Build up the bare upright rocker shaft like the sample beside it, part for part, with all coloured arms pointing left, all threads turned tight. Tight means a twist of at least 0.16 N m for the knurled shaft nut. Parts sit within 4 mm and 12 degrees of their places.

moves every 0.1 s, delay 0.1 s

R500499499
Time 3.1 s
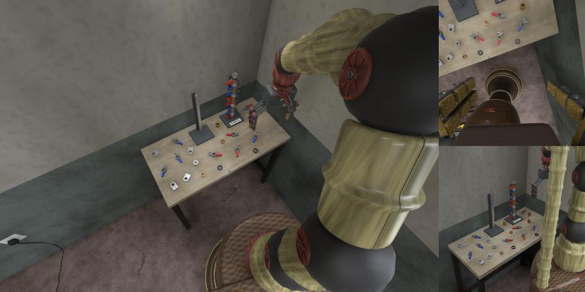C559 R547661375501600500596499526132e544533289

R494497497500499500500
R483495495500498501500
R469492491500496501500
R457490488500495500500
R449489487500494500500
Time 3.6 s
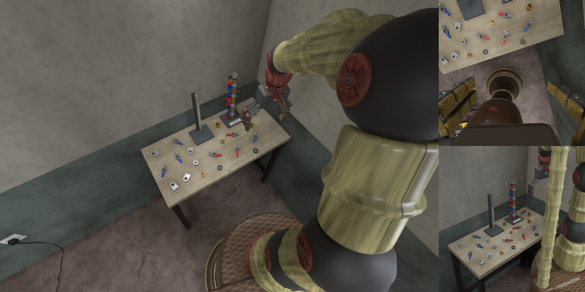C559 R538659372500600500595500530132e542533286

R446489486500494500500
R446489486500493501500
R446489486500493501500
R447489486500493502500
R447489486499493502500
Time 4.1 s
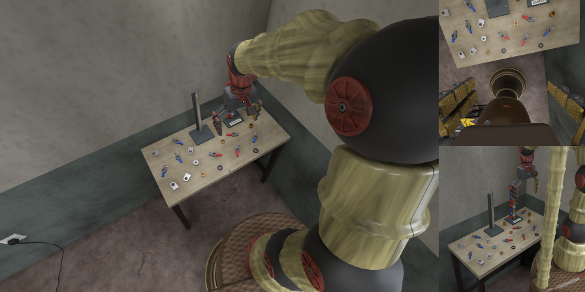C559 R512654366502600500591498540132e538531281

R447488486499493501500
R447489486499494501500
R450490487500494501500
R457491489500495502500
R467492491500496502500
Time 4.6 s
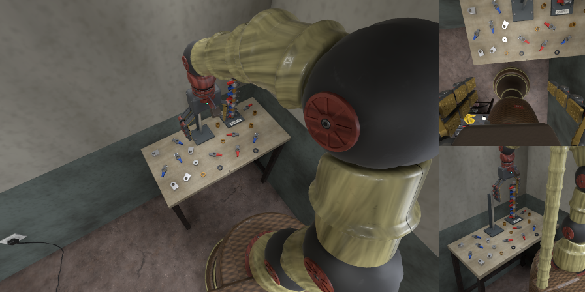C559 R487649359502600501586498550132e532531279

R476494493499497502500
R486496496499498501500
hold
R500498499
hold
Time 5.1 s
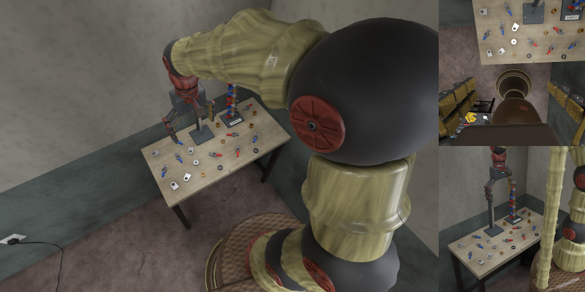C559 R478648357501600500584499553132e530531280

hold
R502498499
hold
R503498499
R503497499
hold
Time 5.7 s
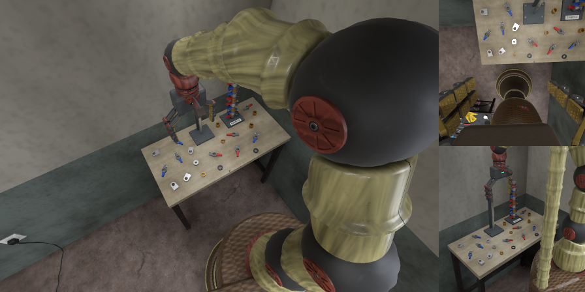C559 R478648357500600500585500553132e530531280

hold
hold
B502499500
B508494500
B518486500
B527479500
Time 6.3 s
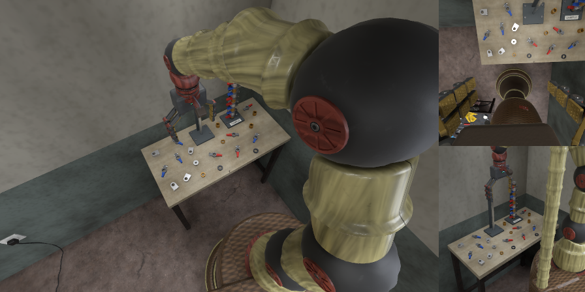C559 R478647357500600500585500553132e530531281

R504499503 B533475500
B533475500
B528478500
B519485500
hold
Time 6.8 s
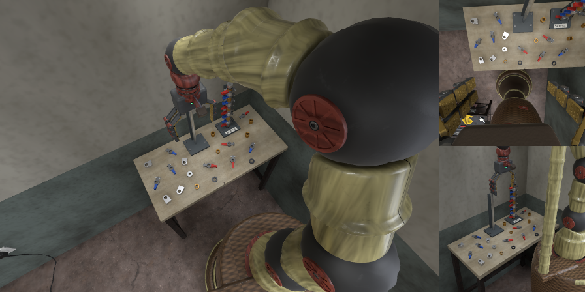C559 R478648356500600499585500553132e529531278

hold
hold
hold
hold
hold
